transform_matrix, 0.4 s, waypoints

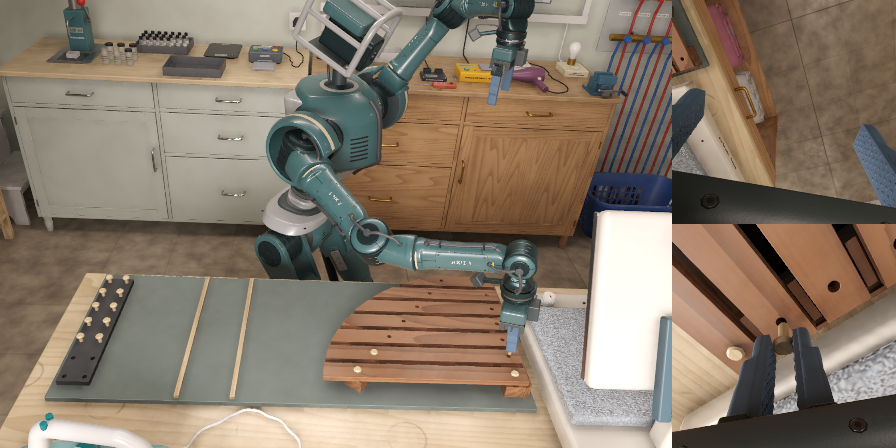R 642 -328 94, 13 1 -99, -10 99 0, 15. L 414 117 451, 1 0 -100, 0 100 0, 110. Base. Camera 708 -1306 952, -38 75 -55, 87 48 5
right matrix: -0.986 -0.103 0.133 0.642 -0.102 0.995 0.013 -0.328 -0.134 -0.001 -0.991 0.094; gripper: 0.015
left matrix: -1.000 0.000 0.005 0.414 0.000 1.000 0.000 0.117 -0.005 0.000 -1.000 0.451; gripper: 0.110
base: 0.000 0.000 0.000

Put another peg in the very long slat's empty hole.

right matrix: -0.986 -0.100 0.136 0.643 -0.099 0.995 0.014 -0.330 -0.137 0.000 -0.991 0.087; gripper: 0.000
left matrix: -1.000 0.000 0.000 0.414 0.000 1.000 0.000 0.117 0.000 0.000 -1.000 0.451
base: 0.000 0.000 0.001
